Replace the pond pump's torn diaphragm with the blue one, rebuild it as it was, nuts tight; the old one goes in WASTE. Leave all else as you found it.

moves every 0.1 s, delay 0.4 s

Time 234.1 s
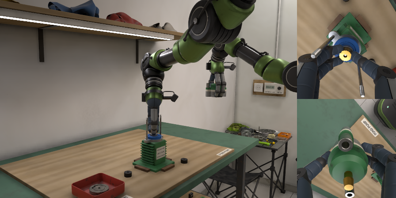C507 R577530543500600500513500401049t500467645i512534646m488533647e627508461 L506557479500600507501507400012t500516644i512485646m488487645e542473418

L502497497500420499500
L503498496500419499500m500499500
L502497497500419499500
L503497497500423499500
L503498497500442498500t500499500
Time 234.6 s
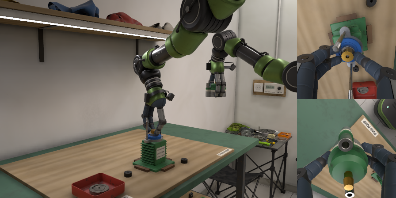C507 R577530543500600500513500401049t500467645i512534646m488533647e627508461 L506557480494600506570508429021t500520644i512481646m488484645e537470418

L503498497500465498500t500499500
Lt500499501i500498500m500498500
Lt500501501m500497501
Lt500502501m500497501
Lt500502501m500497501
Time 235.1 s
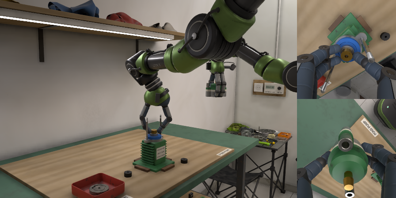C507 R577530543500600500513500401049t500467645i512534646m488533647e627508461 L507556480493600499599508510021t500520644i512481646m488483645e539485406

Lt500498501i500504500m500503501
L501499498t500496500i500505500m500504500
L501499499500501501500t500495500m500505500
Lt500495500i500505500m500505500
L501499499500504501500t500496499i500503499m500503499
L501499498501521501500t500482491i500514494m500514494
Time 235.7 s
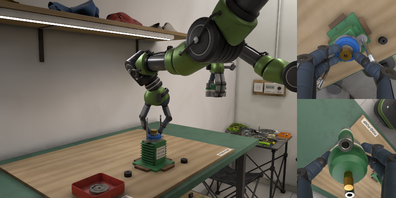C507 R577530543500600500513500401049t500467645i512534646m488533647e627508461 L507556480493600499599507514022t500520645i512481647m488481647e539486405

L500500497501540501500t500471482i500523488m500523488
L500499497501556500500t500471483i500523489m500523489
L500499497500563500500t500473485i500522490m500522489
L500498497500555499500t500471482i500524488m500524487
L500498497499544499500m500525487
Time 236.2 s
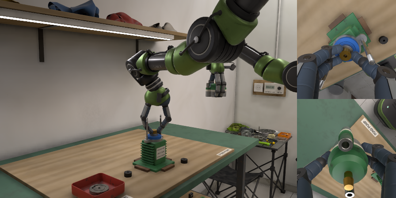C507 R577530543500600500513500401049t500467645i512534646m488533647e627508461 L507557480492600500600508505010t500514644i512486646m488487646e539484407

L500498497499533499500
L500498498500527500500t500471482
L500498498500525500500
L500498498500526500500
L500498498500538500500
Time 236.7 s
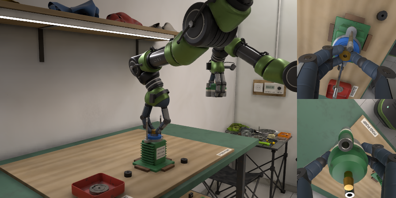C507 R577530543500600500513500401049t500467645i512534646m488533647e627508461 L507557480493600505580508440009t500513643i512487645m488487646e538474415

L500498497500549499500
L500498497500548499500
L500498497500540499500
L500498497500531500500
L501498497500525500500
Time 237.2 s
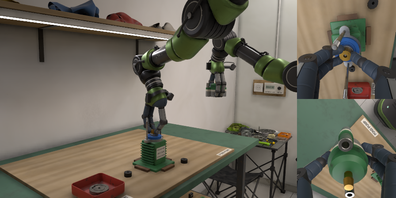C507 R577530543500600500513500401049t500467645i512534646m488533647e627508461 L507557479496600507552508415009t500514643i512487645m488488645e539470419

L501498497500517500500
L501498498500510500500
Lt500470482i500525488m500526486
hold
hold
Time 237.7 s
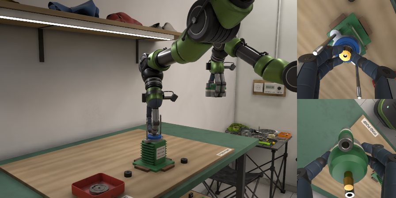C507 R577530543500600500513500401049t500467645i512534646m488533647e627508461 L506557479500600508507508401009t500513643i512487645m488488646e542475417

hold
Lt500484493i500513495m500513494
L502498499500496500500t500499500i500501500m500501500
L502498499500477500500t500501500i500499500m500498500
L502499499500454500500t500502500i500497500m500497500
L502499499500434500500t500502499i500496500m500496500
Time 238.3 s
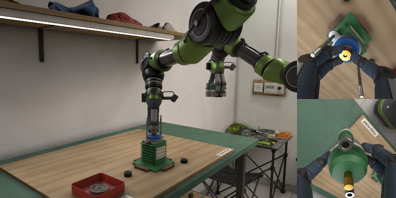C507 R577530543500600500513500401049t500467645i512534646m488533647e627508461 L506557479500600508501508400009t500514643i512487645m488488646e542475417

L502498498500424499500
L503498498500419499500
L503498498500418499500
L502498498500418499500t500498499
L502498498500422498500
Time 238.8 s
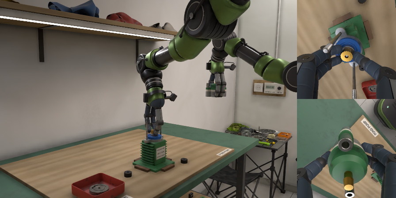C507 R577530543500600500513500401049t500467645i512534646m488533647e627508461 L506557480495600508553509416019t500520644i512483645m488484646e538471418

L502498497500442498500
L503499497500465498500t500498500
hold
L501499498t500500501i500499500m500498500
Lt500501501
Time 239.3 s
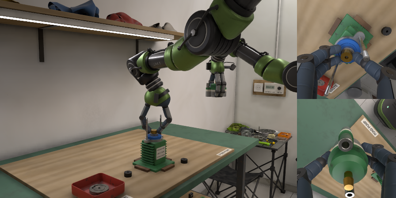C507 R577530543500600500513500401049t500467645i512534646m488533647e627508461 L507557480491600500600509501019t500518643i512482645m488483646e539484407

Lt500502501i500498500m500497500
Lt500500502i500502501m500503501
Lt500498501
L500499498501501500500t500497501i500503501
Lt500496500i500504500m500504500
L500499498500502500500t500497499i500503499m500504499
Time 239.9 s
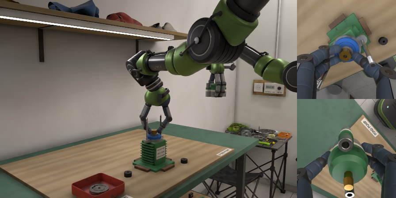C507 R577530543500600500513500401049t500467645i512534646m488533647e627508461 L507557480492600499599508515020t500519645i512481646m488481646e540486405

L500499498500505500500t500485493i500511495m500512495
L500499498500510500500t500475486i500519491m500520490
L501498498500514500500t500474486i500519492m500520490
L501498498500516500500t500474486i500520492m500522490
L500498498500517500500t500473485i500522490m500523489
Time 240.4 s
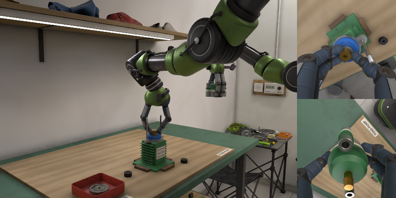C507 R577530543500600500513500401049t500467645i512534646m488533647e627508461 L507557480492600499599508513012t500515645i512486646m488486646e540486405

L500498498500517500500
L500498498501518500500t500474486
Rt500520495i500481495m500482496 L500498499501518500500
L500498499501515500500t500475487m500521490
L500498499500512500500
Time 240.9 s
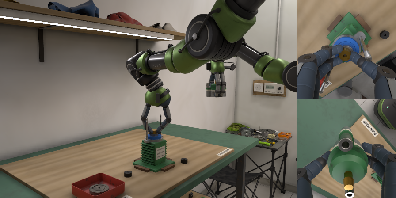C507 R577530543500600500513500401049t500467645i512534646m488533647e627508461 L507557480492600500599508494010t500513644i512486646m488488646e539483408

L500498500501509500500t500477488i500522490m500519490
L500498500501508500500
L500498500501507499500t500478489i500521490m500517491
L501498500501506499500
L501498500501505500500
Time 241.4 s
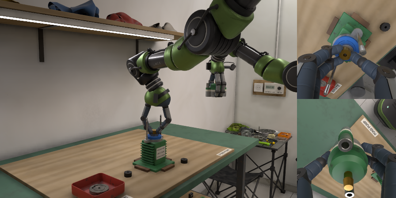C507 R577530543500600500513500401049t500467645i512534646m488533647e627508461 L507557479492600502597508476009t500513644i512485646m488489646e538481410

hold
hold
hold
hold
L500498501501506499500
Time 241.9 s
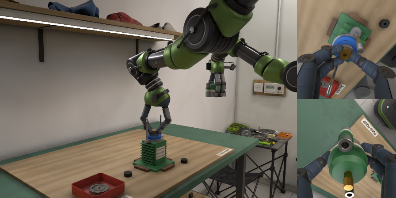C507 R577530543500600500513500401049t500467645i512534646m488533647e627508461 L507557479492600502595508470009t500513644i512485646m488489646e538480410

L500498501501511499500
L500498501501515499500
L501498501501518500500
L501498501501519500500i500523489
L501498501501518500500
L502498501501514500500m500513493
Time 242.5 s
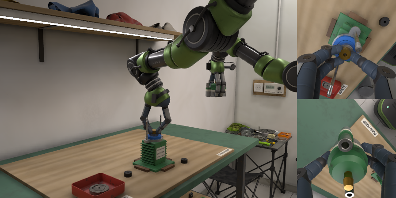C507 R577530543500600500513500401049t500467645i512534646m488533647e627508461 L507557479493600503592508462009t500513644i512484646m488490646e538478412

L502498501m500508496
hold
hold
hold
Li500524488m500506497
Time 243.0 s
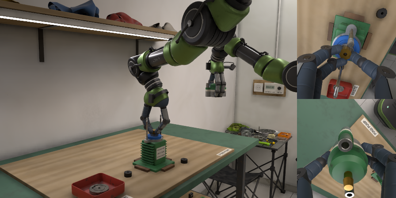C507 R577530543500600500513500401049t500467645i512534646m488533647e626508461 L506557479494600504583508445006t500513644i512484646m488495643e538476414

L501499498500500500500
hold
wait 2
L501499498
Li500525488m500505498
hold
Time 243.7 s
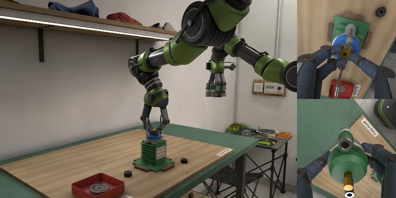C507 R577530543500600500513500401049t500467645i512534646m488533647e627508461 L506557479494600504582508444006t500513643i512484646m488495643e537476414

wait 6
L502498500t500488495i500515494m500502499
L502498501t500499500i500502500m500501500
L502497502t500501500i500499500m500499500
Lt500502500i500498500m500497500
L502498501501500500500t500503500i500497500m500496500
Lt500506500i500494500m500489501
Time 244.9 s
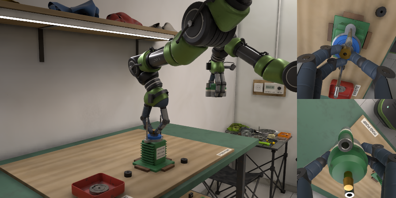C507 R577530543500600500513500401049t500467645i512534646m488533647e627508461 L506557479494600504582508444008t500513644i512483646m488494644e537476414

Lt500507500i500496500m500486502
Lt500507501m500485502
Lt500503501m500491502
R500493498e499494502 L501494497m500497501e499492502
R500485498e498486502 L501486497e498483502
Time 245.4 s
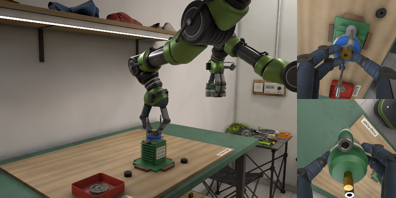C507 R577530543500600500513500401049t500467645i512534646m488533647e627508461 L507557480494600505582508444022t500521644i512478646m488484645e537475414

R500475498e498477502 L501475497m500502500e499476501
R500466498e498471503 L501467497m500501500e500472500
R501462498e497468503 L501463497e500471500
R501464498e497468503 L501465497e499469501
R500466498e498469503 L501467497e499467502
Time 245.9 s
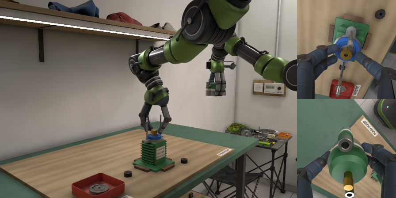C507 R577527543500600500513500401049t500467645i512534646m488533647e627505461 L507554480494600505582508444030t500524645i512478646m488477646e538473414

R500471499e499470501 L501471497e498465503
R500477499e500472500 L501477498e497463505
Le497472505
hold
L501497497
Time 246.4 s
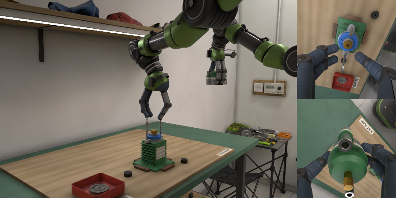C507 R577514543500600500513500401049t500467645i512534646m488533647e626494461 L507541480494600505582508444029t500524645i512478646m488477646e538462414

hold
hold
R496499493500499500500 L499494495500493500500t500507500i500492500m500493500
R491501486500497500500 L496491492500485500500t500514500i500486500m500486500
R486504478500496500500 L492491487500472499500
R482506472500494500500 L488494482499460499500
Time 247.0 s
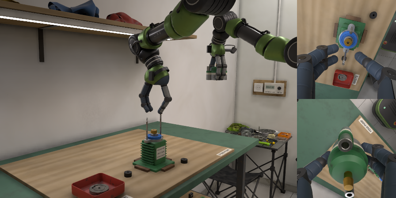C507 R577512543500600500513500401049t500467645i512534646m488533647e627490461 L507538480494600505582508444029t500524645i512478646m488477646e538457414

R478507468500493500500 L483497478500448498500
R475509465500492500500 L481498476500440498500
R474510464500492500500 L480499474501436497500
R474510463500492500500 L480499474501434497500
R474510463500492500500 L480500474501434497500
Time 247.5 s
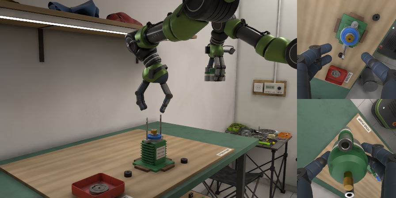C507 R573513537500600500518500402049t500467645i512534646m488533647e627491457 L504536477493600502595508470056t500537645i512464646m488464646e537464407

R474510462500492501500 L481501474501433497500
R474510463500492501500 L481507474502433498500
R474510463500492501500 L481514474502433498500
R474510463500492500500 L481529475503435499500
R474510463500492500500 L481543476503438500500
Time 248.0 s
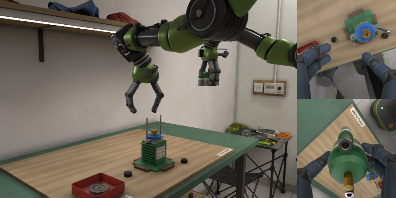C507 R563518524500600500528500404049t500467645i512534646m488533647e627492451 L496536468496600498586505551057t500538645i512464646m488464646e539477391

R474510463500492500500 L484558480502447500500
R474511463500492500500 L488567484502458500500
R474511463500492500500 L492571489501471501500
R474511463499491500500 L496570492501482501500
R474511463499491500500 L498559495500490501500
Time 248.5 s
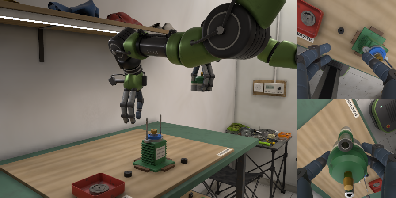C507 R552522511500600500538500407049t500467645i512534646m488533647e626493446 L488545459500600498518502598057t500538645i512464646m488464646e546486379

R474510463499492501500 L500546497
R474510463500492501500 L501528498
R475510463500492501500
R475510463500492500500
R475510463500492500500
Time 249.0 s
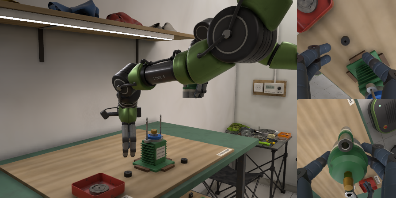C507 R542527497500600500548500412049t500467645i512534646m488533647e624493443 L485571455501600500484501599057t500538645i512464646m488464646e544485380

R474510464500492500500
R475510464500492500500 L501499499
R477509466500492501500
R479508470500493501500
R483506475500494501500
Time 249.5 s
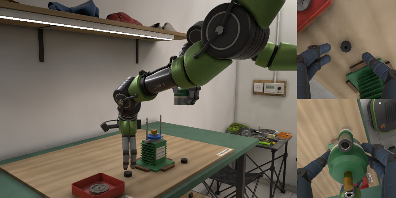C507 R532531483500600500557500418049t500467645i512534646m488533647e621493440 L485576455500600499483501599057t500538645i512464646m488464646e543484381

R487504481
R492502487499497500500
hold
hold
R501499499
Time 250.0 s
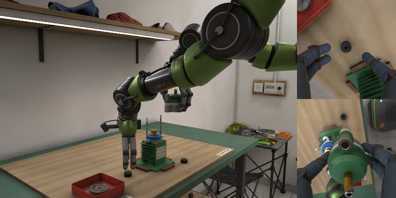C507 R523535472500600500564501423049t500467645i512534646m488533647e617492438 L485576455500600500483501599057t500538645i512464646m488464646e543484381

hold
hold
hold
hold
R502499501 L502499501
R503499501
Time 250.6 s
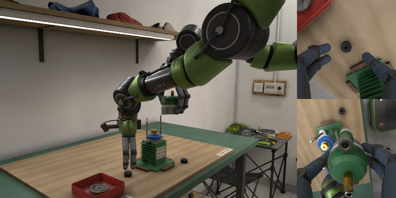C507 R521536470500600500566500425049t500467645i512534646m488533647e617491438 L485576455500600500483501599057t500538645i512464646m488464646e543484381

hold
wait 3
R495497504501498500500
R488497508501497500500
R481495512501495500500
R477495515500493500500
